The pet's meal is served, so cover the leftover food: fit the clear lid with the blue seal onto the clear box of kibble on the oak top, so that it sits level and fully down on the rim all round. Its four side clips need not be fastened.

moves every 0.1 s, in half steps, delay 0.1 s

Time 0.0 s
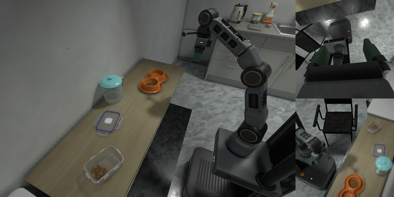C541 R569591444499600500540501592094e621585392

hold
R500496500
R500484500e500484500
R500470500e501466498
R500458500e500458500
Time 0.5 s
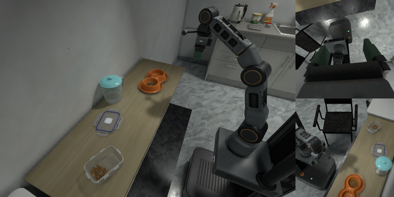C541 R569588444499600500540501592094e620584392

R500450500e496460503
R500448500e496458503
R500450500e500456500
R500454500e501456498
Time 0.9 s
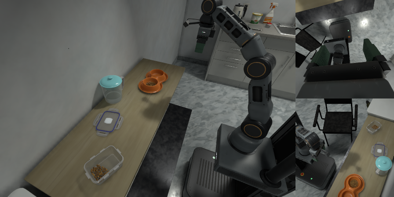C541 R569578444499600500540500592094e620574393

R500456500e500456500
R500458500e500456500
R500456500e500456500
R500456500e500456500
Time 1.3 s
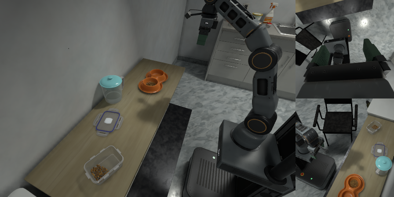C541 R569568444499600500540500592094e620564393

R500462500e502456496
R500476500e505462496
hold
hold
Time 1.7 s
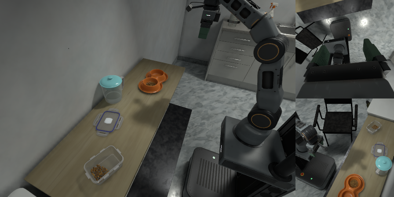C541 R569561444499600500540501592094e621555392

hold
hold
hold
R497500501
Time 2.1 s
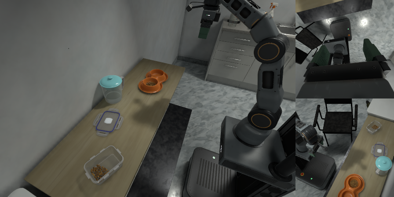C541 R569561444499600500540501592094e621555392

R488504501501498503500
R472510501501498507500
R454514500501496512500
R435520499501494519500
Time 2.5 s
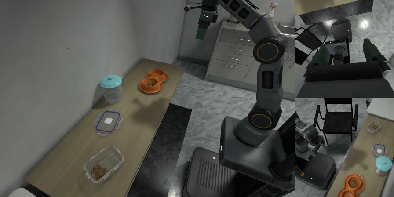C541 R565563444495600500539502592094e620555392

R417526494501494523500
R400530487498494529500
R383534480495494534500
R370536471493496537500
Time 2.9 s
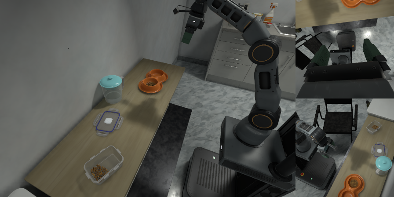C541 R545569443477597499533509594094e616557393

R358534460490500540500
R350532449485502544500
R347530438482506547500
R349528430476510548500
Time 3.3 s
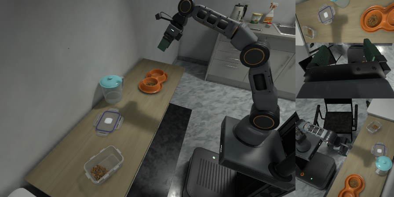C541 R514576433449586491529526592094e608560394

R350526424472514548500
R357524420468518546500
R367524419464524542500
R379528421461528538500
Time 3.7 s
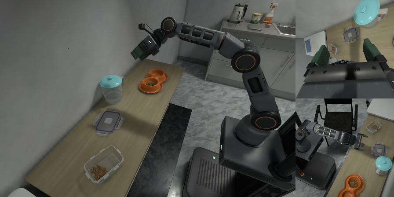C541 R482582417422561484526554580094e599565391

R392534426459532534500
R407540432456536531500
R421548439458538527500
R435558447459540521500
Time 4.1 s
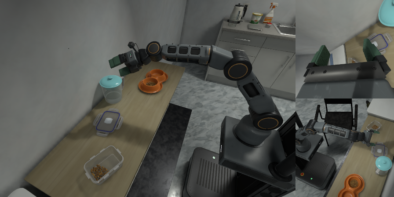C541 R460590402407536490526582552094e589570386

R450566453463542514500
R466572459465542511500
R477574463468542508500
R490578467473542504500
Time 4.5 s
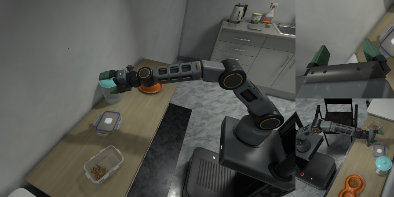C541 R450605392404526512528594518094e582577378

R502578471477538501500
R511572476482534499500
R514566478485532499500
R518560480488528498500
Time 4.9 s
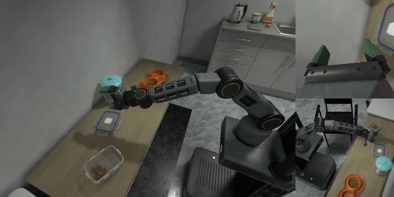C541 R451622387411530534530595495094e577582371

R519550485492524498500
R516538491495518497500
R512526491496512498500
R507516495496508498500
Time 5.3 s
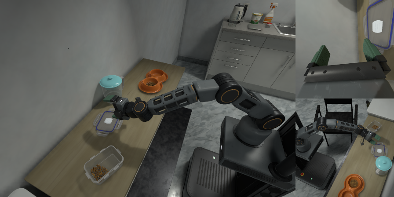C541 R454632383418533546529594484094e575585366

hold
hold
hold
R495508504
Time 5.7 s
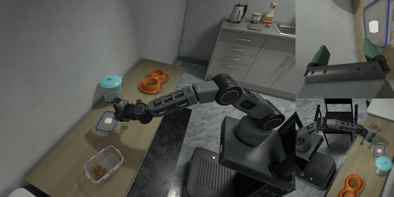C541 R455633383419534548529594482094e575586365

R488518509
R475532516503502499500
R467544523
R468554521500502500500
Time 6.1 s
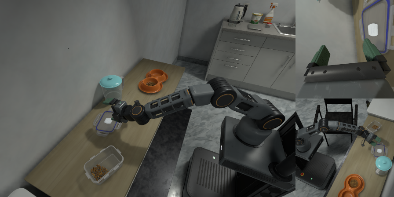C541 R451639385420534549530594483094e572591366

R474552518
R485544510
R493536505
R499524502
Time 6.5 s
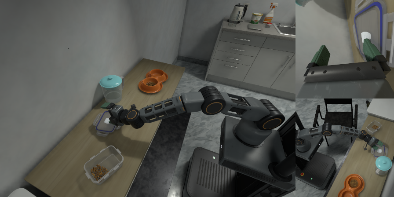C541 R447649389420534549530594483094e567603367

R499516502
hold
hold
hold
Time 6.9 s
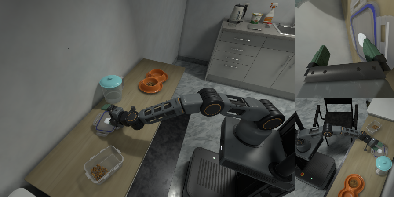C541 R447652389420534549529594483094e566605368

R500504500
R500504500499502502500
hold
R500506500500500500500
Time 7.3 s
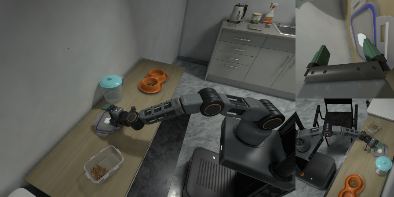C541 R447652389420534550528594482094e566605368

R503506499500498500500
R506506497498494499500
R513506493499490497500
R519506490501488498500
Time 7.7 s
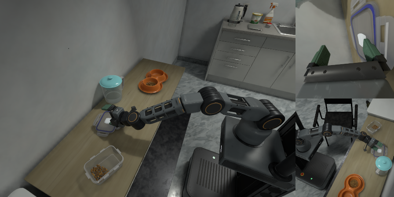C541 R447652389418534547529594483093e567604368

R525506486501484498500
R529508484499480497500
R531506485499480497500
R532508483499478497500
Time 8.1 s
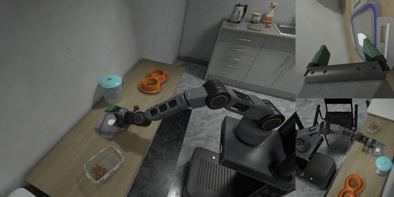C541 R452652386413533537530594487093e570595369

R532508483499478497500
R531508485500480496500
R531506485500480496500
R531506485499480497500
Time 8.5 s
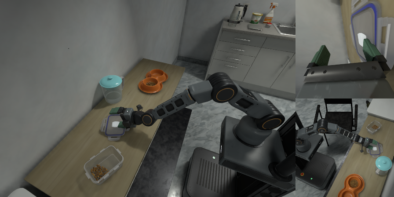C541 R459652382408533523532595492093e574587370

R534506484499478497500
R535506482499478497500
R536508483499476497500
R537506482499476497500
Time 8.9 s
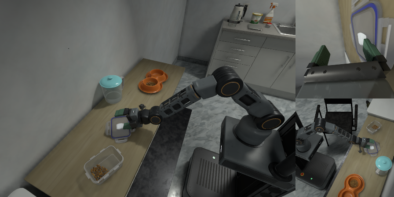C541 R465651379406533508532595497093e578581372

R541506479500474496500
R545506476500470496500
R549506477501468498500
R553506474501466498500
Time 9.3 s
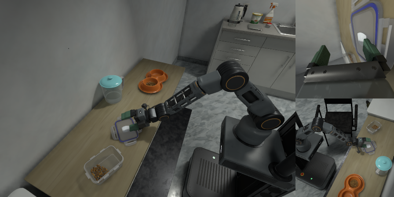C541 R474651374406533489533594504093e582576375

R556506471499464497500
R558506472499462497500
R556506471501462498500
R555506473501464498500
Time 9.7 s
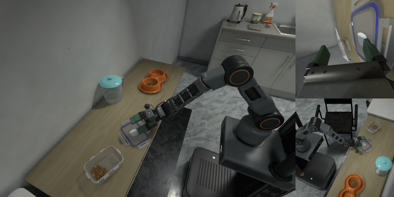C541 R486651368413533465531594513093e586572378

R549506477499468497500
R539506482499474497500
R527506487499482497500
R518506492501490498500
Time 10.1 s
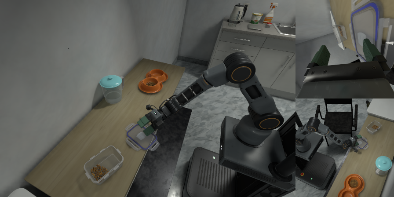C541 R495651364422533447527594519093e588570380

R510506494501494498500
hold
hold
hold
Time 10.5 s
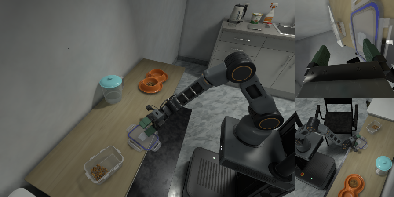C541 R496651363424533445527594520093e589570380

R501498498499500497460
R502490496499502497460
R504480493497508501460
R507472490496518503500
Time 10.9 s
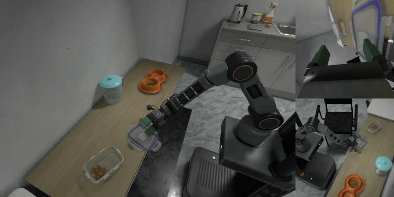C541 R496650362423534446528594519094e590569380

R510480485497524505500
R512492482496526507460
R512498482496528507460
R513498484498528508463
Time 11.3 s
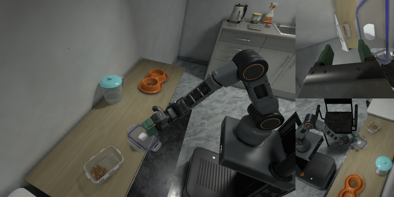C541 R499647359413529460527596511064e594565375

R513498484499526506500
R513500484497528505500
R513498484496528507500
R513496484498528508500
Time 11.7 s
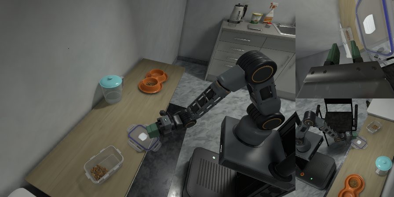C541 R502646356405524479524597505032e596563369

R513498484500530509500
R514498483501530507500
R516498483501532507500
R516496483500532509500
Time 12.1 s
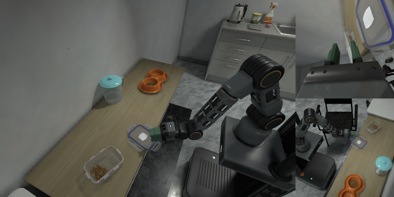C541 R505646352402519500519598500032e597563362

R517498482500534509500
R518498483500536509500
R519498481501536510500
R519498481504536509500
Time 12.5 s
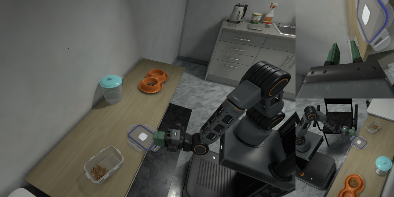C541 R509645348404512526512599497032e597565353

R522498480504536509500
R522496480502536508500
R519496481502534508500
R518498483505532507500
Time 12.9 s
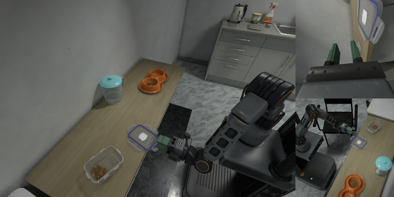C541 R514644343414505551505600497032e596569343

R516500488504524505500
R511500492503516504500
hold
R501500498
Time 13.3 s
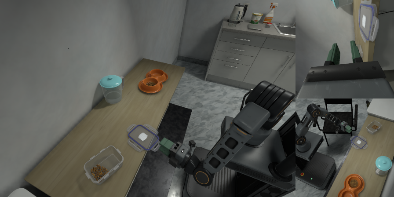C541 R517644341423501564501600500032e595574337

hold
hold
hold
hold
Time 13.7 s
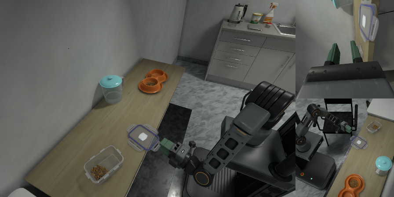C541 R517644341423501564501600500032e595574337

hold
hold
hold
R502510501
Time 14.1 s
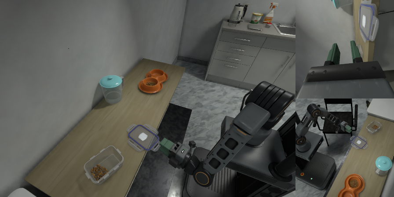C541 R517644341423501564501600500032e595574337

R503522504
R505540507
R508556511499502502500
R509566512
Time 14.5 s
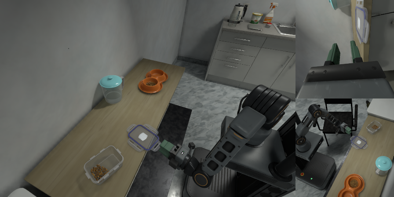C541 R518651342423501564501600500032e593577336

R506568515
R491554525
R476538532
R466518534
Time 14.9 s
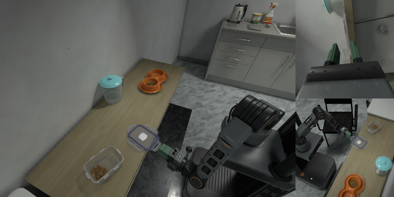C541 R517664346424500565500600500032e586586333

R465504531
R471500525
R479500518
R487500511
